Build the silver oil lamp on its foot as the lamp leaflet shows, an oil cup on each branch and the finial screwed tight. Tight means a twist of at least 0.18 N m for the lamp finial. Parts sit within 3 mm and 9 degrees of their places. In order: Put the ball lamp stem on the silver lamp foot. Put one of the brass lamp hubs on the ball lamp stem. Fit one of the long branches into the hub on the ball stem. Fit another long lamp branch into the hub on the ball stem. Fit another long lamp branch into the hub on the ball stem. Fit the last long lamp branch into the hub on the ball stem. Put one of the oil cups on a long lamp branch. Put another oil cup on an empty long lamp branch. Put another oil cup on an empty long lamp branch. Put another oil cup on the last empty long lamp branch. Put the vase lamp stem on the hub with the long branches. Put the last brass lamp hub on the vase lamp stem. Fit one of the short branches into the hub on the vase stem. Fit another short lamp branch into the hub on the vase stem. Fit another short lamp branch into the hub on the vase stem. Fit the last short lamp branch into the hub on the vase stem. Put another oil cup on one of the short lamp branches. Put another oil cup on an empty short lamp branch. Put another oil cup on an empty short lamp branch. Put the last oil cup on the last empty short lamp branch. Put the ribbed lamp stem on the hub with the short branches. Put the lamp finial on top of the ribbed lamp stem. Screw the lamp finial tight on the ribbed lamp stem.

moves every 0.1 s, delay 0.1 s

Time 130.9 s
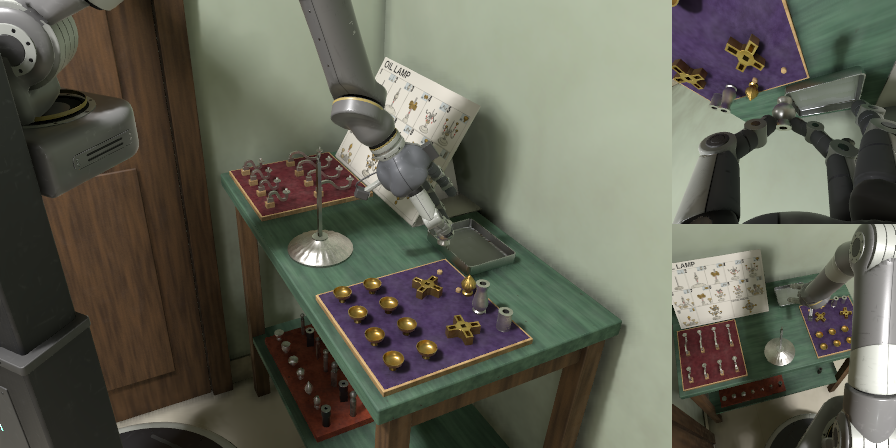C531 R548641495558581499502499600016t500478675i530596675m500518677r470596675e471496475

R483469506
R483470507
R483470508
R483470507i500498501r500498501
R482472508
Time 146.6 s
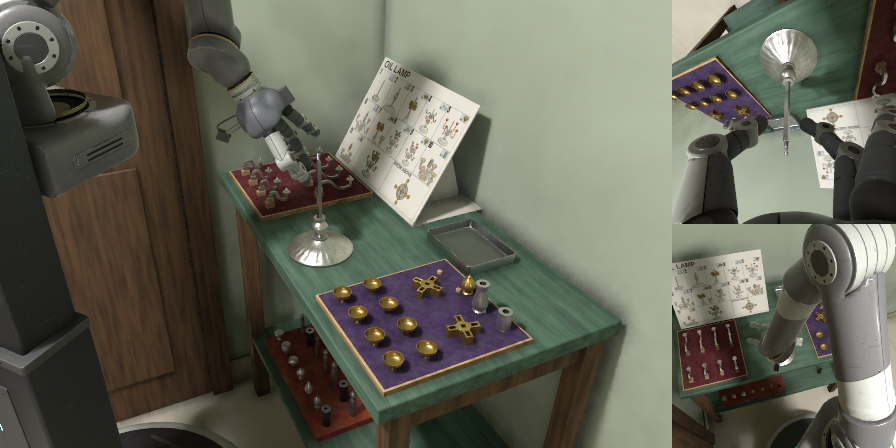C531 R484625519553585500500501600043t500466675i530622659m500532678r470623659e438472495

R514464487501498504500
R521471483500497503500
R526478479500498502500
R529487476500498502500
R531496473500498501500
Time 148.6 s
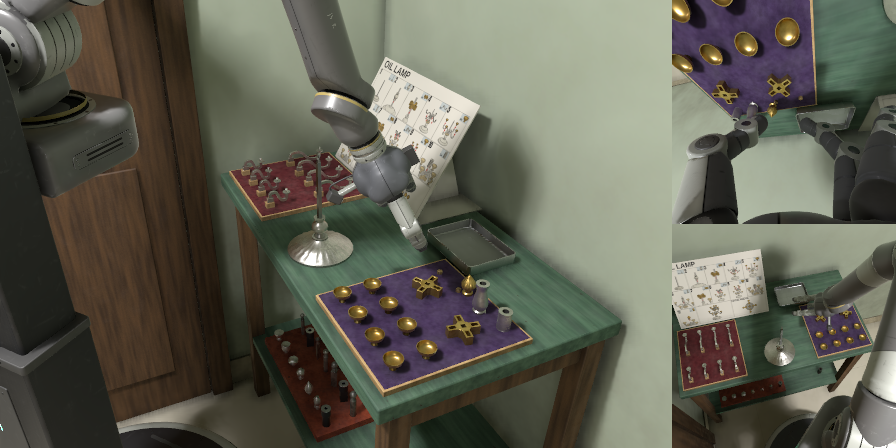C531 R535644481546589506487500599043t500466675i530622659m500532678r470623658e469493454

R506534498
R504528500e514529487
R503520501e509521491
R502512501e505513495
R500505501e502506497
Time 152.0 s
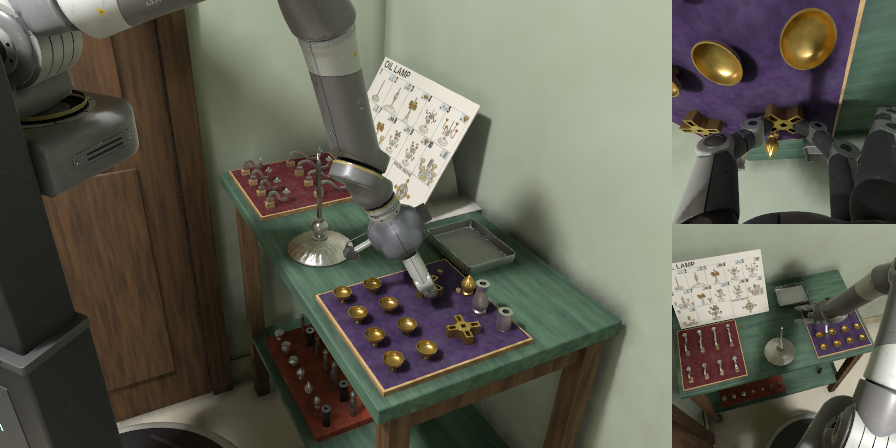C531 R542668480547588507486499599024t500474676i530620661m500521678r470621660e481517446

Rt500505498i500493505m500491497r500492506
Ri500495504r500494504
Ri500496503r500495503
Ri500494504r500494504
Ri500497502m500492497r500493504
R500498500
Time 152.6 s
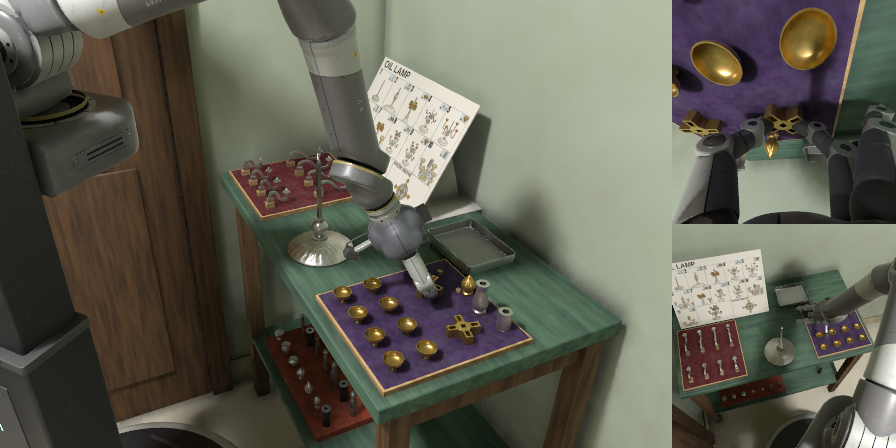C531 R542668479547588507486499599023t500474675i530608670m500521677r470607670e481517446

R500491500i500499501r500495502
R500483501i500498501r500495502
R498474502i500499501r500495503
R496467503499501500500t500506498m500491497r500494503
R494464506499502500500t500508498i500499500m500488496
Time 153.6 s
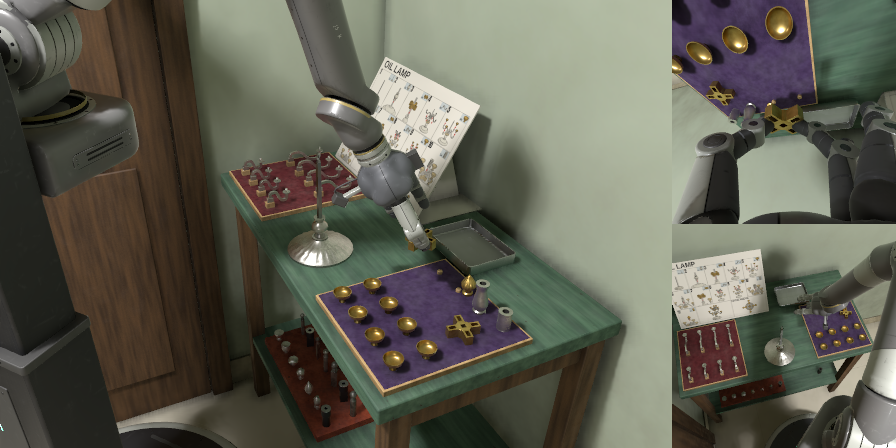C531 R536642484547588504492500600022t500475675i530604672m500521677r470595676e469493456

R489467508500504500500i500494503e474471526
R489467510500504500500i500497501e471472531
R485470514499505500500e472475529
R480475517499505500500i500498500e473479526
R479478518500505500500e474482522
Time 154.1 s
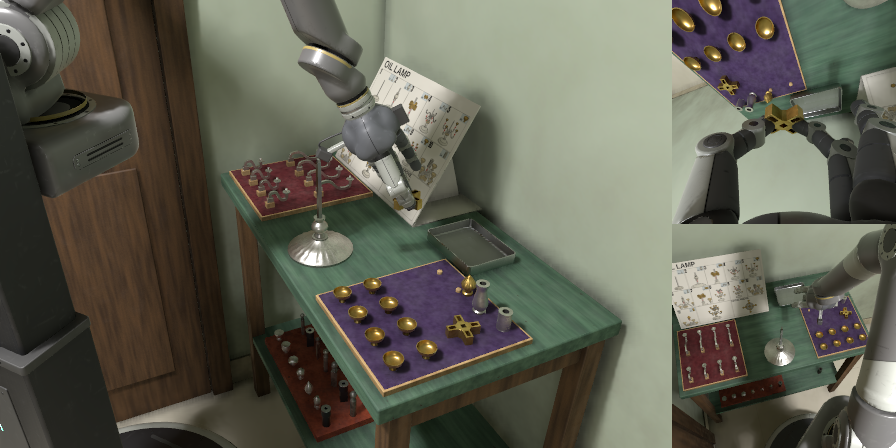C531 R529625490547588501500500600021t500476675i530596676m500520677r470595676e455477468

R479478518500506501500e474484517
R479476517499506501500
R479476518499506500500
R478479518500505500500
R477484519500505501500
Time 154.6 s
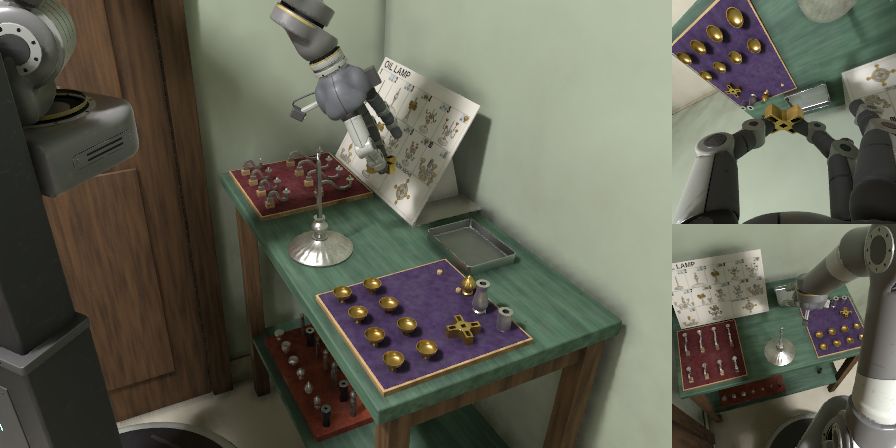C531 R518612499547588495510500599021t500476675i530594676m500520677r470595676e440468476

R476492521500505501500
R475500523500505500500
R474503523500504500500
R473504523499504500500
R472503521499504500500
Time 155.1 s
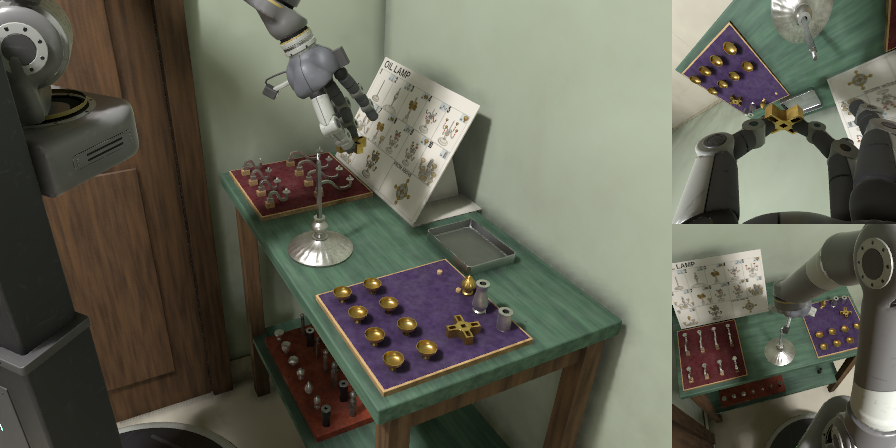C531 R503608512546588491520500598021t500476675i530594676m500520677r470595676e432465483

R472503520500504501500
R477504518500504501500e500502508
R483506513500503500500e504504508
R491509507
R496511502
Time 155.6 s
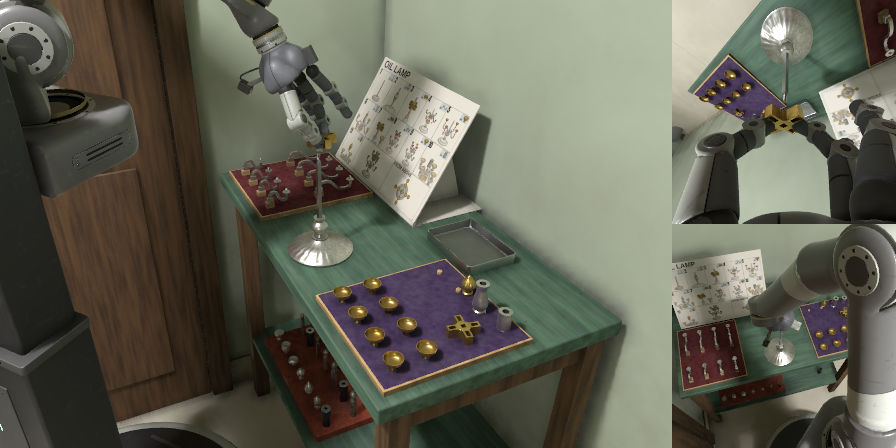C531 R491611521546588487527500596021t500476675i530594676m500520677r470595676e432466487

R499507500
hold
hold
hold
R500499499501499500500
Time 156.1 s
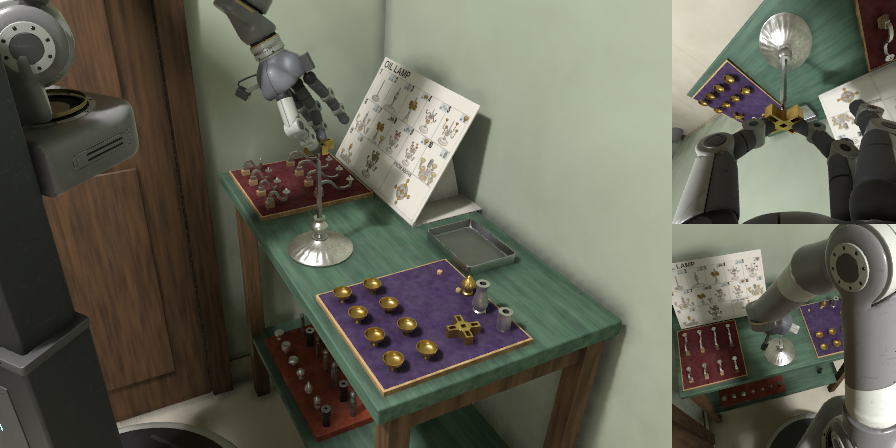C531 R490614522546588487527500596021t500476675i530594676m500520677r470595676e434467489

hold
R499500499502499501500
R499500499503498501500
R499500498503498501500
R499501498503498501500
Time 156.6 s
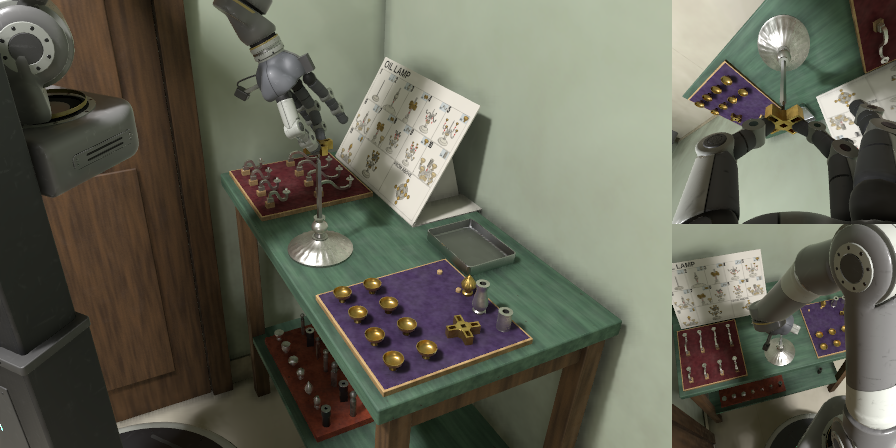C531 R490614521545589491525497597021t500476675i530594676m500520677r470595676e433466487

R500503499
R501504500
R500504501
R500504501
R500504500
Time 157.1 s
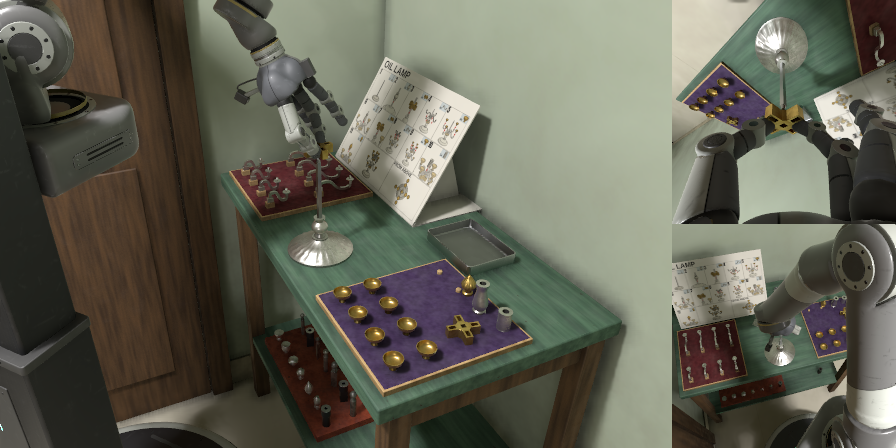C531 R490616521544589494523495597021t500476675i530594676m500520677r470595676e434467487

R500505500
R499505500
R499504500
R500502500
R500501500
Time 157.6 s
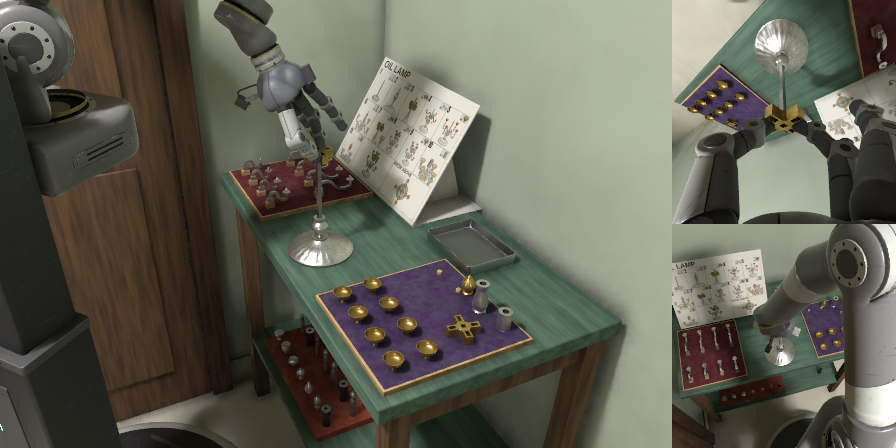C531 R490618521544589494523495597021t500476675i530594676m500520677r470595676e436468489

hold
hold
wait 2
R500500499
hold
R500501500
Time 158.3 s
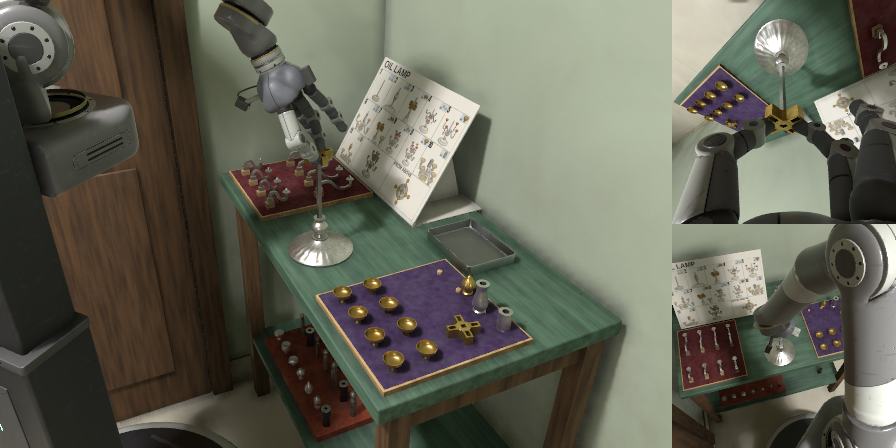C531 R490619521544589494523495597021t500476675i530594676m500520677r470595676e436468489

R500502500
R500503500
R499503499
R499504499
R500504500
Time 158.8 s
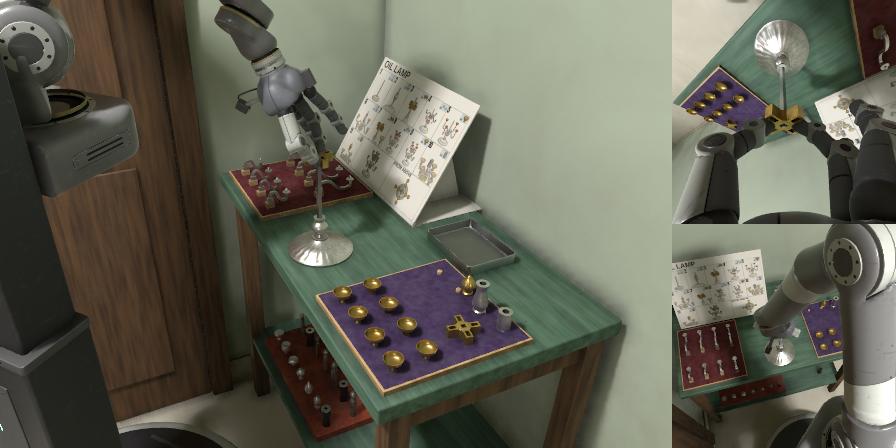C531 R490620521544589494523495597021t500476675i530594676m500520677r470595676e437469490

R500505500
R499505500
R499505500
R500504500
R500502500
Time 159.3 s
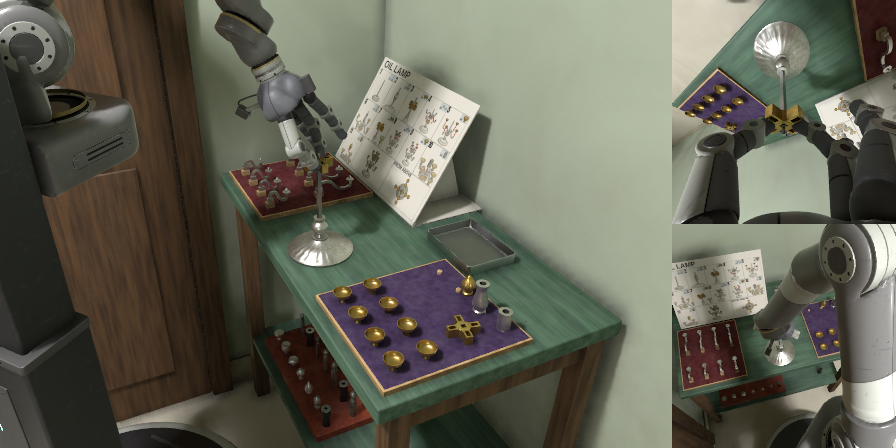C531 R490624521544589494523495597021t500476674i530594676m500520677r470595676e440471491

hold
hold
R499501500
R499503500
R500505500
R499505500
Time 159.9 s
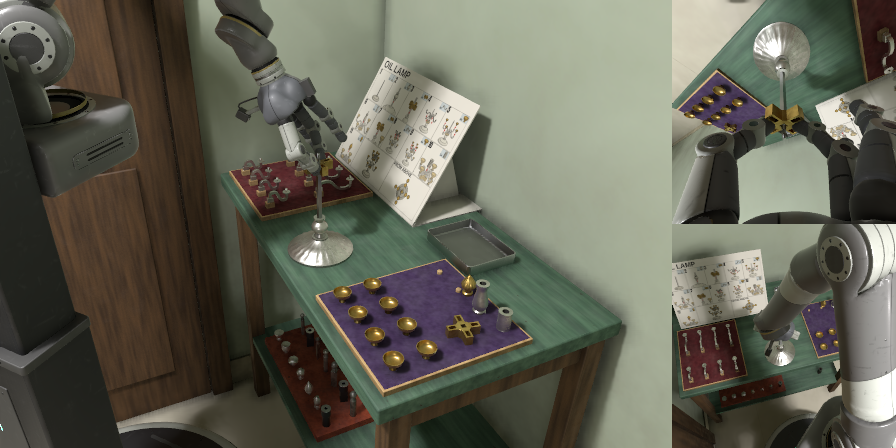C531 R490625521544589494523495597021t500476674i530594676m500520677r470595676e441472492

R499505500
R499505500
R499505500
R499505500
R499505500
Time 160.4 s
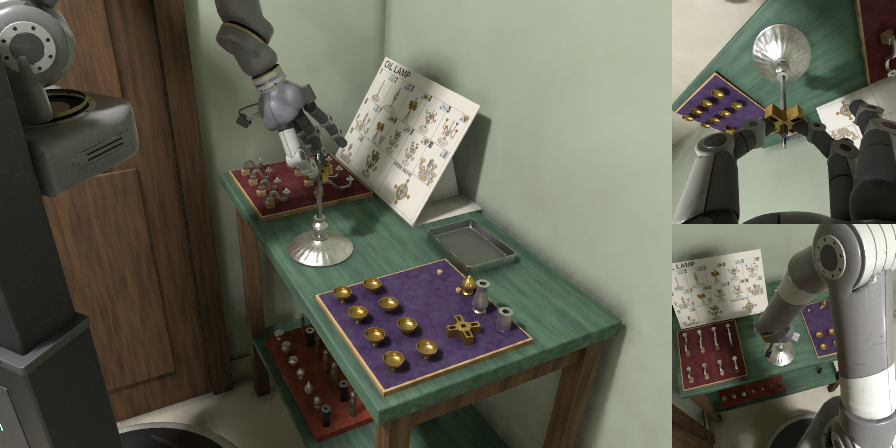C531 R490628521544589494523495597021t500476674i530594676m500520677r470595676e443474493

R499505500
R499505500
R499505500
R499505500
R498506501
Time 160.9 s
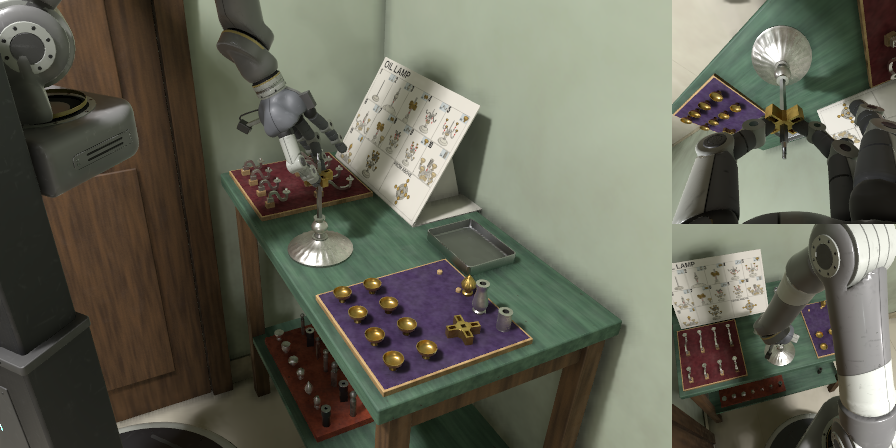C531 R490631521544589494523495597021t500476674i530594676m500520677r470595676e446476495

R498506500
R500498500
R499496500
hold
hold
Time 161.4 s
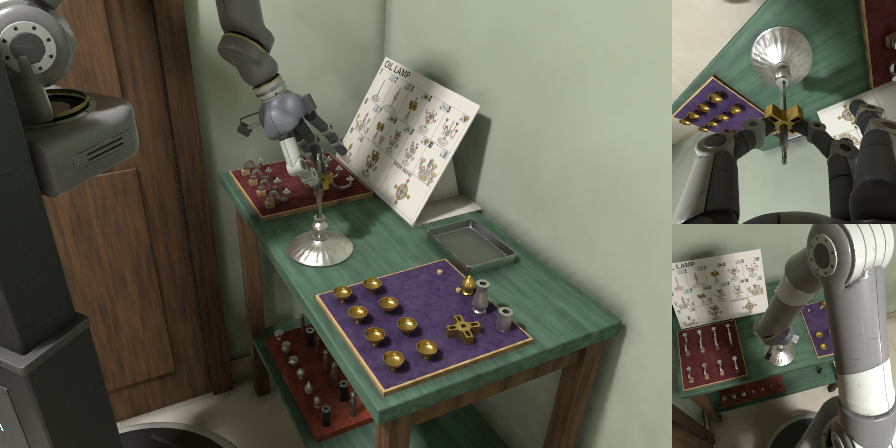C531 R490632521544589494523495597021t500476674i530594676m500520677r470595676e446477495

hold
hold
hold
R499501501
R499504501
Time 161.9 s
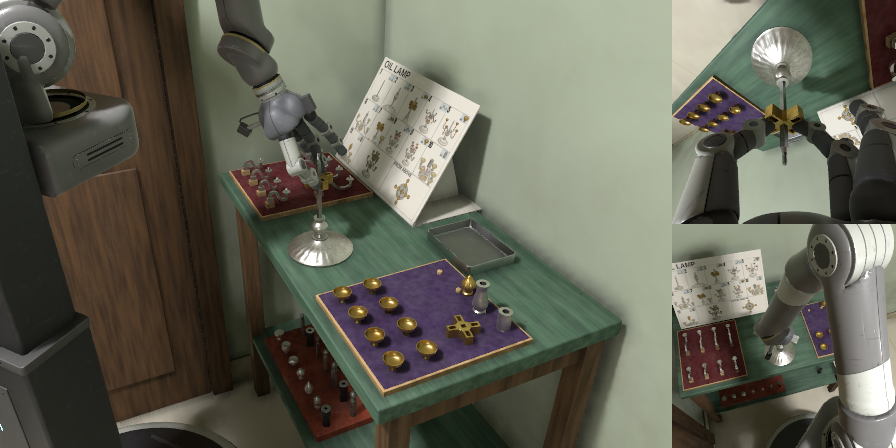C531 R490632521544589494523495597021t500476674i530594676m500520677r470595676e446477495

R499505500
R499505500
R499505500
R499506500
R499506500
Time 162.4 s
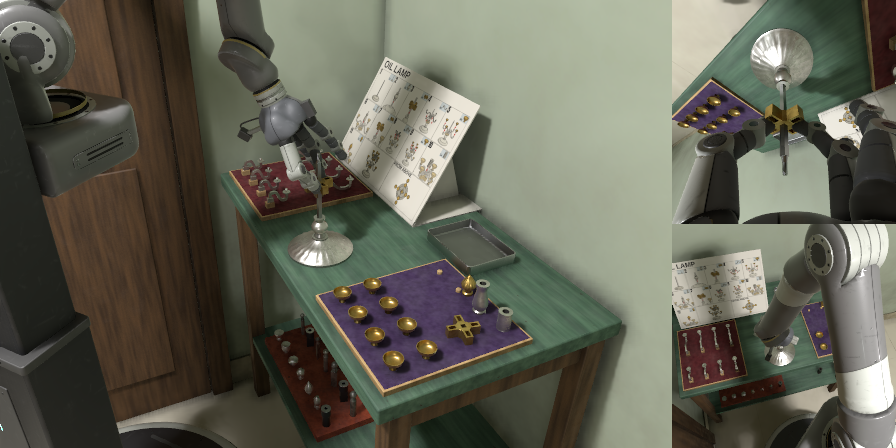C531 R490635521544589494523495597021t500476674i530594676m500520677r470595676e449480497

R499505500
R499505500
R499506500
R499506500
R499505500
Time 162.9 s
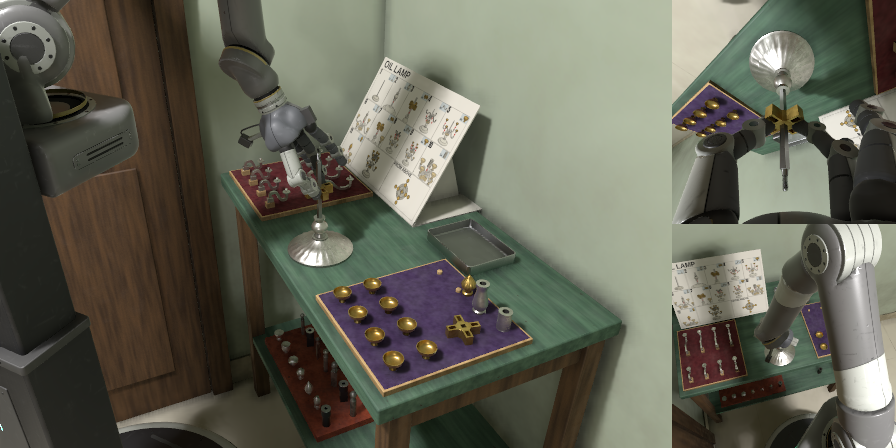C531 R490639521544589494523495597021t500476674i530594676m500520677r470595676e451482498

R499505500
R499505500
R499505500
R499506500
R499506500
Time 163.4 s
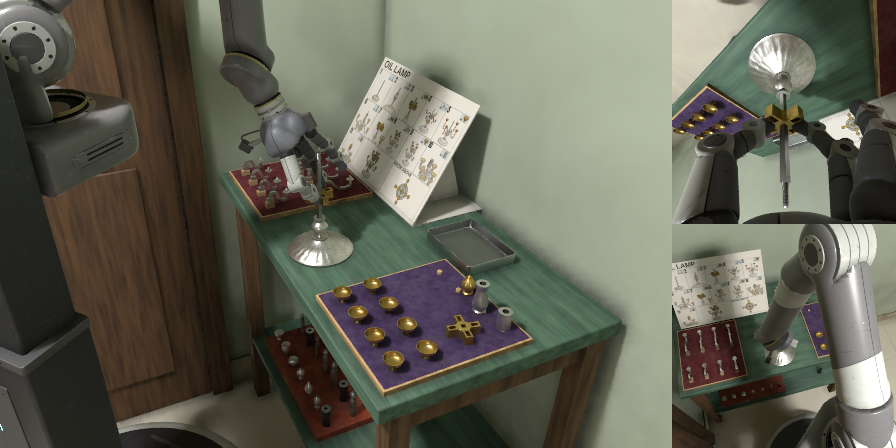C531 R490641521544589494523495597021t500476674i530594676m500520677r470595676e453484499

R499505500
R499505500
R499505500
R499506500
R499505500
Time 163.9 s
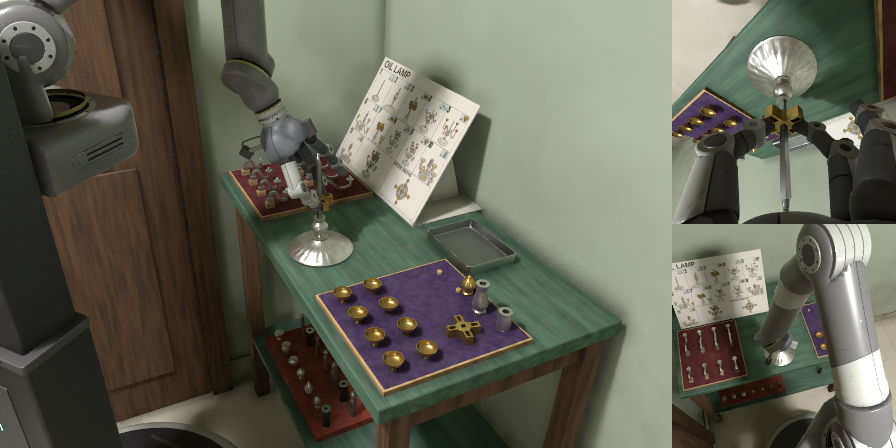C531 R490644521544589494523495597021t500476674i530594676m500520677r470595676e456487500

R499505500
R499505500
R499506500
R499506500
R499505500
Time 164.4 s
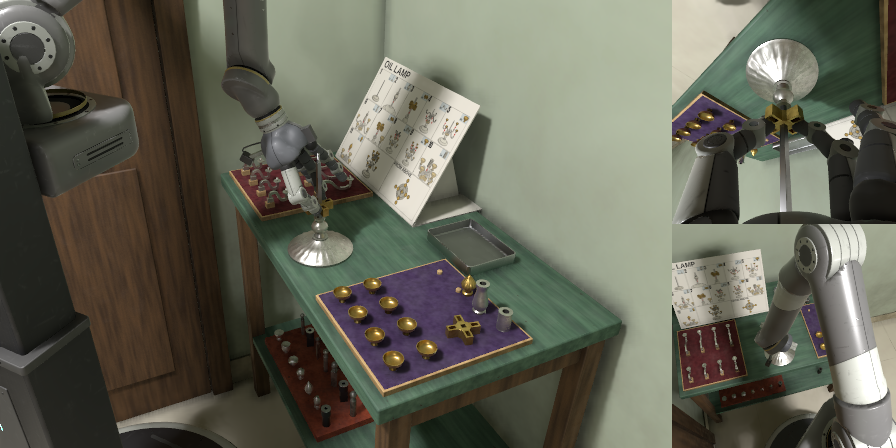C531 R490648521544589494523495597021t500476674i530594676m500520677r470595676e458490501

R499505500
R499505500
R499505500
R499505500
R499505500
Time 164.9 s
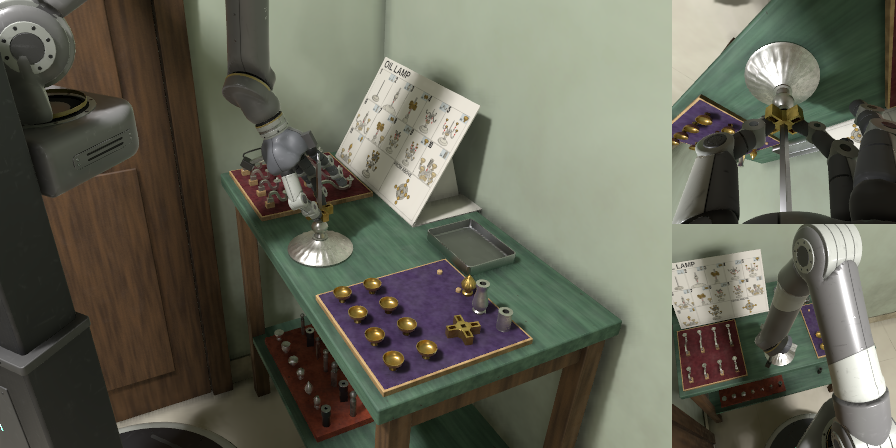C531 R490651521544589494523495597021t500476674i530594676m500520677r470595676e460493502

R499503500
R500499500
hold
hold
hold
hold
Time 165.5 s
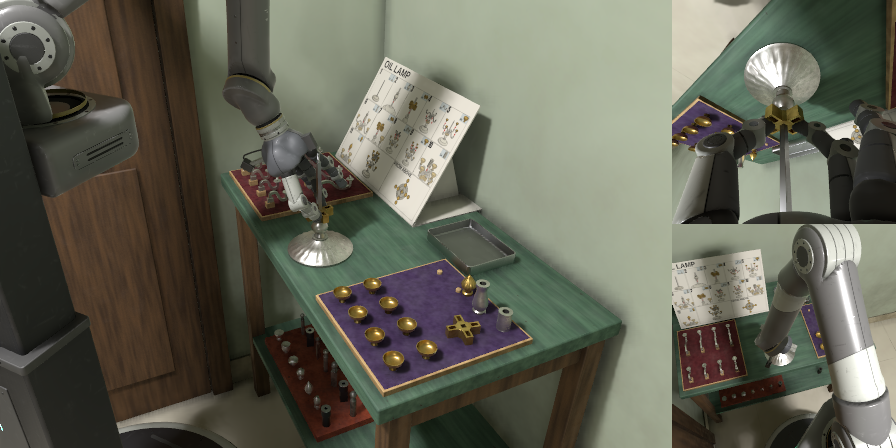C531 R490651521544589494523495597021t500476674i530594676m500520677r470595676e460493502

R500500500t500510497m500482493
Rt500504499m500492498
Rt500499500m500501500
Rt500498500m500502500
Rt500497500m500503500
Rt500496500m500504500
Rt500492500i500513494m500509500r500512494
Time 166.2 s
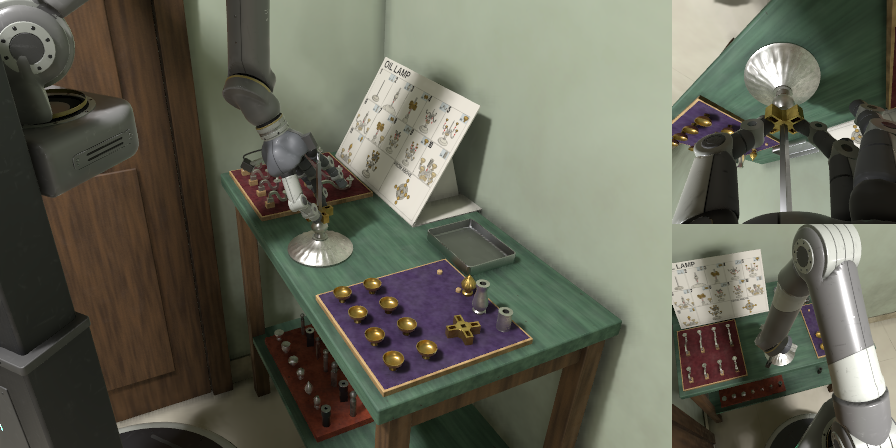C531 R490651521544589494523495597026t500474675i530594676m500523678r470595676e460493502

Rt500492501i500517491r500520489
Rt500496501i500520488m500505500r500520488
Ri500518488r500516489
Ri500513490r500511491
Ri500507494r500507494
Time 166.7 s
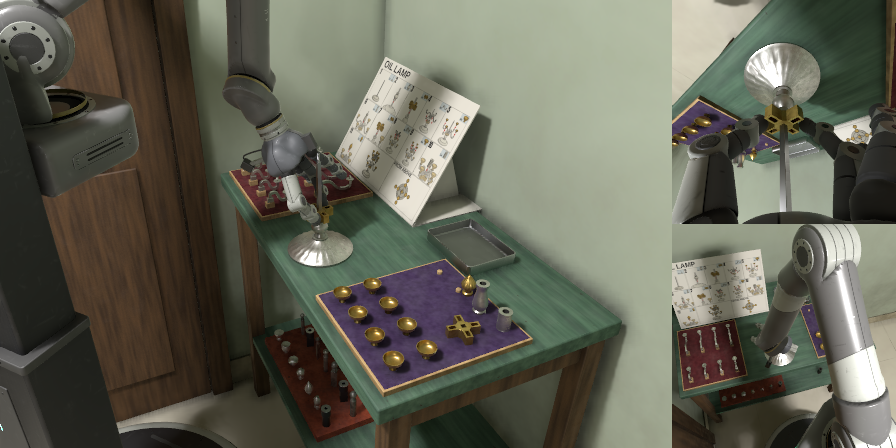C531 R490651521544589494523495597042t500466676i530620661m500531678r470619662e460493502

Ri500502498
Ri500505496r500502498
hold
Rr500501499
R497494500
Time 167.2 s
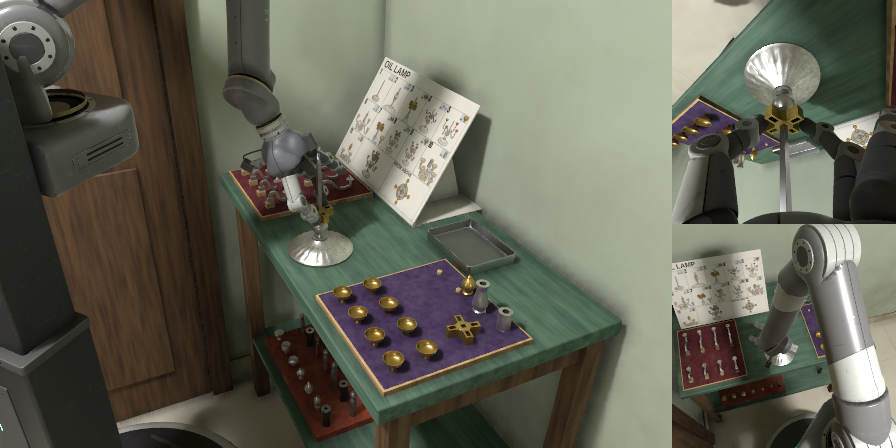C531 R490651521544589494523495597041t500466676i530624658m500531678r470624657e460493502

R493486501
R486479504
R478475507
R474476513499496503500
R472480518497491506500
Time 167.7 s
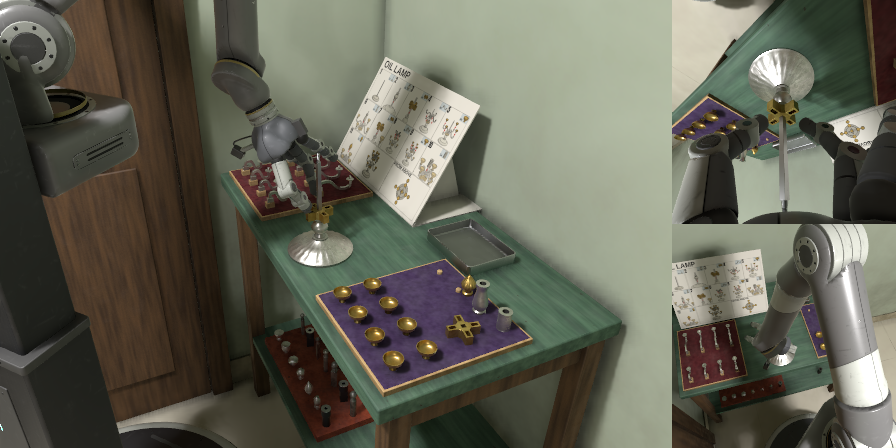C531 R484643523544589495523495597041t500466676i530625657m500531678r470624657e453486501

R476486522497489508500
R482490526498489509500
R489494530499488509500
R494497533500487510500
R497500535500488510500
